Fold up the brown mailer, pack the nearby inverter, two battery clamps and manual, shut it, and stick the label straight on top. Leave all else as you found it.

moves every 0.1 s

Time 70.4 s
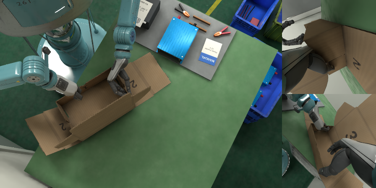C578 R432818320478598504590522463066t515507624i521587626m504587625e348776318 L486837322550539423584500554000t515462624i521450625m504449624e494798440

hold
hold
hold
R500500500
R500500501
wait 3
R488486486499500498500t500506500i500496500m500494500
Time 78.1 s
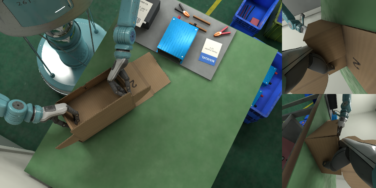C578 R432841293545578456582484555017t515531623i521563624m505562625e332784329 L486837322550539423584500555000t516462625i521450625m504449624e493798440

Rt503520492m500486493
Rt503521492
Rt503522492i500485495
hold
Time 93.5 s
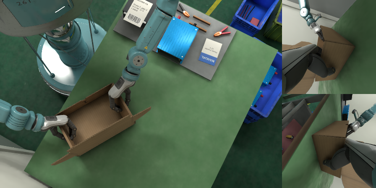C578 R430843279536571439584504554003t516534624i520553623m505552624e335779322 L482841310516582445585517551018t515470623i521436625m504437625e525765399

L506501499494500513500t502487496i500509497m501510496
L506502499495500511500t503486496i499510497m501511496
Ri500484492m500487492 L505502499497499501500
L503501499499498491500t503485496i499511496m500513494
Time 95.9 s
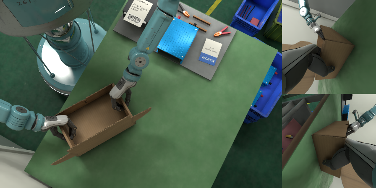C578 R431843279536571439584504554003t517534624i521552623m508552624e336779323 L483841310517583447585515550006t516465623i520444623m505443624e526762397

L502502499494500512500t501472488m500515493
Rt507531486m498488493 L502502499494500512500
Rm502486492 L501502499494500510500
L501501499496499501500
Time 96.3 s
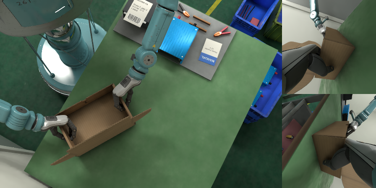C578 R430843279536571439584504554003t516534624i521552623m502551624e335778322 L484841311505580440582531548004t513463622i520445624m502443625e524770405

Rm503486491 L500500499499498492500t505474489i500511495m503516491
L499500498500498487500
L499501499500498487500
Rm500488493 L499501500500499491500t503478490i500510495
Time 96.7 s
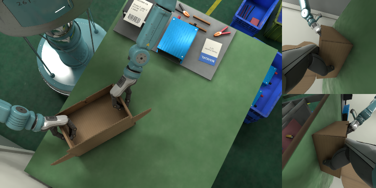C578 R431843279536571439584504554003t517534624i521552623m506551624e335778322 L484841310520578440585517551003t515463623i521445624m510443625e524770404

Lt502483493i500506497m495514492
Lt502480491i499508496m495515491
Rm503485491 Lt503477490i499511496m498516491
L501501499i499510496m503514493
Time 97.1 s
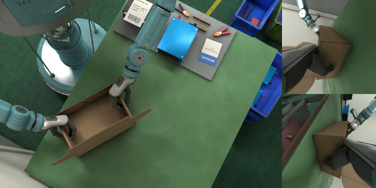C578 R430843279536571439584504554003t516534624i521552623m504551624e336778322 L483841311522577440585515550004t513463622i521445624m503443625e524770404

L501505498499499496500t505483494i500506498m504512494
Rm500488493 L499510499497500492500t503488496i499504499m500511494
L499515500497500490500t503491497i500502499
Rt506531486m498490494 L498518500497500491500t503492498i500501500m499509496
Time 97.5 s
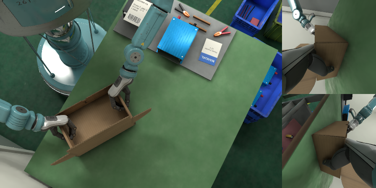C578 R431843279536570439584504554003t517534624i521552623m508551624e336779322 L483843310530572437586508550005t513465623i521445624m504445623e522773405

Rm496492496 L499515501499500494500t503491497i500503498m500504499
Rm498490495 Lt503491497i500502499m500503500
Rm501487492 Lt503492498i500501500
Lm500503499
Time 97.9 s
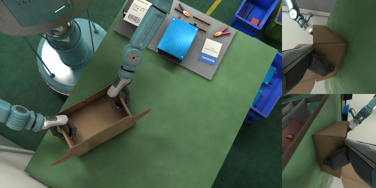C578 R430843279536571439584504554003t516534624i521552623m505551624e336779322 L483844310531572439586505550006t513465623i521445624m504445625e522773404

R498506503 L500511500t503493498i499500500
R495503504500502500500 L500504496499503499500m500502499
R491499505500505500500 L499497491502507501500t503491498i500502499m500504499
R488498506500507499500 L497496485504509502500t503492498
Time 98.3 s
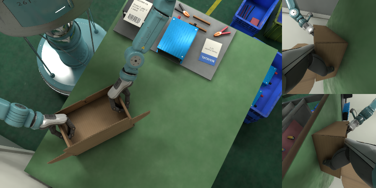C578 R428843280532571438587505550003t517534624i521552623m505551624e333779323 L483843308526576440589505545005t514465623i521444624m504444625e523769400

R487499506500509499500 L496497482506510503500
R489499507500510499500i499483491m500488493 L496498483508511504500i500503499m501506498
R490499507500511499500t506528488i499485492m500489494 L497498482509511504500m501505498
R490499506500511499500t506531487i499484492m500488493 L497498481510511503500
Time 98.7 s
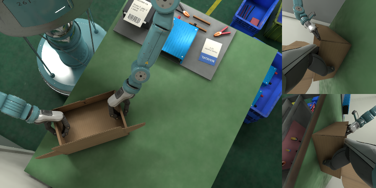C578 R422843283522572434593504535003t517534624i517552623m505551624e328785332 L481843301513583446595505531005t514466624i521445624m504445625e520756382

R490499506499510499500t506531486i502487494 L497498482509510502500
R493500504499506499500m498490495 L498498489506506501500
Rt502525490m496494497
Rt502521492i498489494
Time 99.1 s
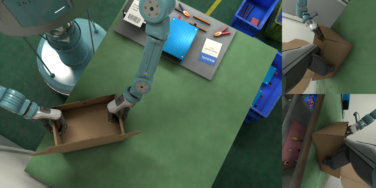C578 R420843284517571432596504528004t518534624i521553623m505552624e327789339 L480842297508587452597504524005t514466624i521445624m504445625e513749372

Rm499491495
Ri499489495m500490494 Lt500492498i500501500
Rt503524491i501488495m501488493
Rt504527489i501487494m502487492
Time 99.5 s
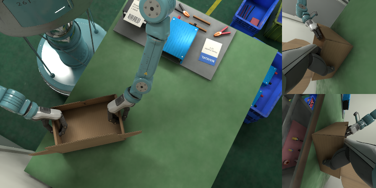C578 R420843284517571432596504528004t518534624i521553623m504551624e327789339 L480842297508587452597504524006t514465624i521444624m504445625e513749372

R499499500t504530487i500484492m502486492
Rt503530486i499483491
Rm503485491
hold
R500500500i501485492
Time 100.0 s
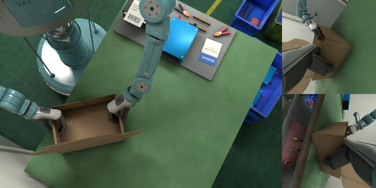C578 R420842284517571432596504529003t517534624i519552623m503551624e327789339 L480842297508587452597504524006t514465624i521444624m504444625e513749372

B500500504
R500500500t503530486i502486493m502486491 B500499515
Ri503487494 L501500501 B500497530
B500496544
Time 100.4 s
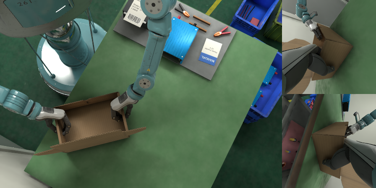C578 R425843285521571433594504533003t518534624i520553623m504551624e330789335 L485842301510587452596504528006t514465624i521444624m504444625e514749377

Rt501529487i499483492m501487493 B500496555
B499495563
Ri498482491m501486492 B499495568
Rt500530487i498482490m502485490 B500495568
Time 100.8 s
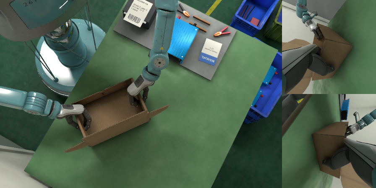C578 R447843290533571438586504550003t518534624i522552623m503551624e344789322 L502842318519587455589504546005t514465624i521444624m504444625e517749398

B500495563
Ri499483491m500488493 B500495555
Ri500485492m499490494 B500496544
B500498531
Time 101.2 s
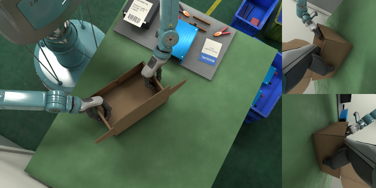C578 R466843299543571444576504564003t518534624i520552623m506551624e358789312 L515842335526587459579504561005t514465624i521444624m504444625e516749417

Lt499493498i500502499m500506498 B500499516
Rt499530487i496481490m502485491
Ri495480489m503485490
hold
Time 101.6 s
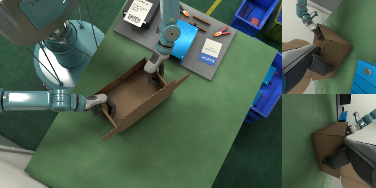C578 R469843300545571446575504566003t518534624i521552623m504551624e361789310 L517842338528587460578504563006t513465624i521444624m504444626e516749420

Rt499530486i498483491m501488493
hold
hold
R500499500t499530486i498482490m503485490 L500499500
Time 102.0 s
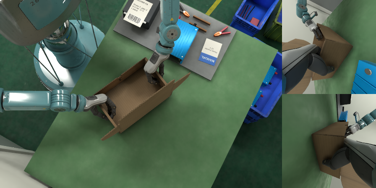C578 R469843300545571446575504567003t518534624i522552623m502551623e361789310 L517842338528587460578504563005t513465624i521444624m504444626e516749420

Re499503499 Le502499501
Rt498527489i498485492m503487493e498507497 Le505500502
Rt498529488m501489494e497511496 Lt499496498i499500500e507501503
Rt498530486i498482490m501488493e497513495 Le508501503
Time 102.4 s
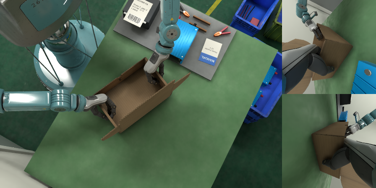C578 R469842301545571446575504567003t518533624i526551623m503550623e361792309 L517842338528587460578504563006t513465624i521444624m504444626e517750420

Rt497528488i494482490e497512495 Le507501502
R499500500t498531486i495480488m500490494e498511496 Lt500494498i500502499e506501502
R500500500t498528488i498485492m499493496e499507497 L500500500t500493498m500506497
Rt498521492i500491496e499503498
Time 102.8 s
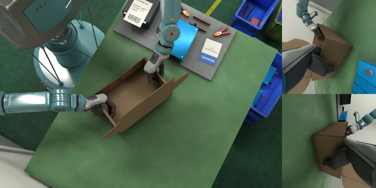C578 R469843301545571446575504566003t516533624i521552623m502551624e360797308 L517842338528587460578504563006t513465623i521444624m504445626e520750421

Ri499490495m503490495 Lt500494498i500501500
Rt499524491i497486493m501490495 Lt500496499i500499501m501505498
Rt499523491i498487494m500492496 Lt500494499i500500501
Rt499521492i499490495m499494497 Li500502499
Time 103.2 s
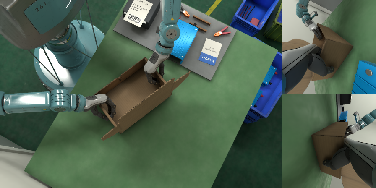C578 R469843301545571446575504566004t515533624i519552623m505551624e360797307 L517842338528587460578504563006t513465624i521444625m505445625e520750421

R500500500t499516495i500493497 Lt500496499i500501499m500504498
R500499500t500505499i501497499m500498499 L500500500t500499500m500501500
Rt500499500i501500500m501500500 L500499500t500501500i500499501m500499500
R500498500t500499500i501501500m500501500 L500498500t500502500i500498501m500499500
Rt500499500i500502500m500502500 Lt500502499i500497500m500498499
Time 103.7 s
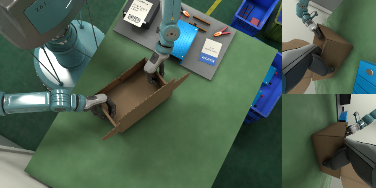C578 R469842301545571446575504567008t516531625i520554623m505553624e360796307 L517842338528587460578504563009t513467624i521442625m504443626e520750421

R500498500t500499500i500502500m500502500 L500498500t500503500i500497500m500498500
R499495501t500495499i500507500m500508500 L500495500t500506500i500494500m500493500
R492479505t500490499i500514501m500515500 L499478501500499501500t501511501i500488501m500486500
R485465508502502499500t500487500i501519502m500515501 L498462503500496501500t502516501i500484501m500485500
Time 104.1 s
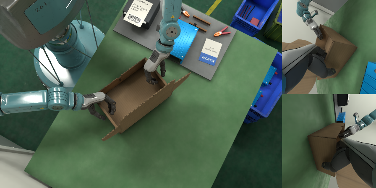C578 R467836302545571446575503566026t516524624i520565624m505565624e358796306 L517835338528587460577505564028t513476624i521433625m504432626e521746422

R485466507506505497500t500485501i501520502m500517501 L498465503500490503500t502518501i500481501m500484500
R488475504511508495500t500484501i501519501m500518501 L498478502500485505500t501519500i500482500m500482500
R490481501513510494500t500483500i500519500m500519500 L500485501499483506500t501519500i500482500m500481500
R489482499513511493500t500483500i500517500m500520500 L501486502499482506500t501516500i500482499m500481499
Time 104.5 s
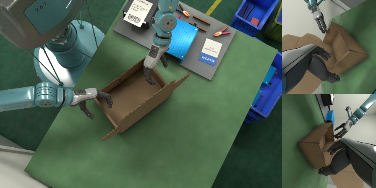C578 R461825304544576452582487556070t515504625i521591626m505587626e351794307 L517825340530589466560510579075t515500625i521408626m504409626e523738428

R488482498513511493500t500483499i500517499m500520500 L501486504499482505500t500517497i500486499m500482499
R487482497513511493500t500487498i500512499m500516500 L501486506500482505500t500518494i500484495m500482497
R486483495513511494500 L503489508500482506500t500517492i500483492m500483493
R485485494512511494500i500502499 L504490509499482506500t501518490i500483490m500487492
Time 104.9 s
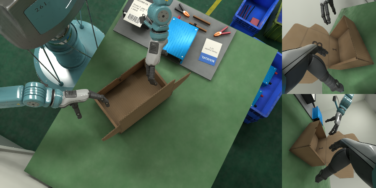C578 R455817302545580460588470537096t515488623i521605624m504606626e343793310 L518820343530592474535515592096t515521618i521387620m504387621e524739435

R485486493512510493500 L505493511499483505500t498517488i500482488m500483488
R485487491513510493500 L506494511499483505500t499512490i500487490
R484488490513511493500 L506496512500482506500t500505494m500491493
R484489490513511494500e483501516 L506498512500482506500t501501498m500497497
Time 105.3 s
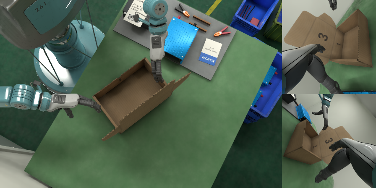C578 R448812299547582469588455516096t515488623i521605624m504606626e334792314 L520818348529594481508517598096t515535607i521372608m504372610e525743443

R484490489512511494500 L506499512500482505500
R483490489512511493500 L507500512499482505500
R483490489513511493500 L507500512499482505500
R484490489513510494500 L507500513500482505500
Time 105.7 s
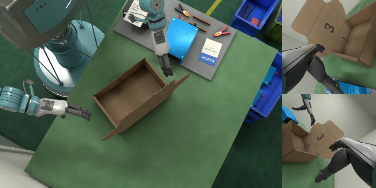C578 R441807294551583477584446492096t515488623i521605624m504606626e328791321 L523818354525596488480518596096t515535607i521372608m504372609e525747448

R484490489512510494500 L507500513500483505500
R484491490511510494500 L507500513499483506500
R490495494507507496500 L506500513499482506500
L507500513500482505500e500500502
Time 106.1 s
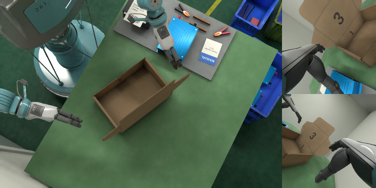C578 R436804291555582482578442475096t515488623i521605624m504606626e323791327 L525818360519598493454516587096t515535607i521372608m504372609e524749451

R500500499 L507500512500482505500
R500500499500500500500 L507500512500482505500
L507500513500482506500
L507500513500483506500
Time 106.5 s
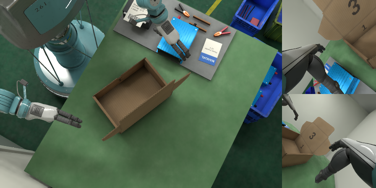C578 R436804291555582482578442475096t515488623i521605624m504606626e323791327 L528818366512599497431511571096t515535607i521372608m504372609e524749452

L507500513500483505500
L508500513499482505500
L508500515499482505500
L509503517500483505500e500498505
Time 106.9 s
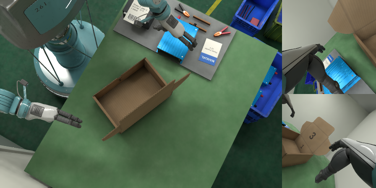C578 R436804291555582482578442475096t515488623i521605624m504606626e323791327 L531818372505600498414506550096t515535607i521372608m504372609e524750454

L511514521500489504500
L512524524
L508519518
hold
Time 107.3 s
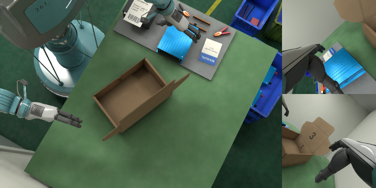C578 R436804291555582482578442475096t515488623i521605624m504606626e323792327 L535825380503600498410503544096t515535607i521372608m504372609e523752460

R500500500
hold
hold
hold
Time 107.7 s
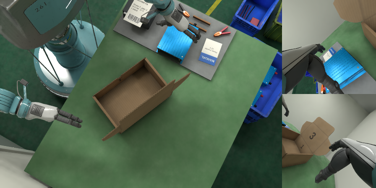C578 R436804291555582482578442475096t515488623i521605624m504606626e323792327 L535825380503600498411503545096t515535607i521372608m504372609e523752460

hold
R501500500
hold
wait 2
L500516500
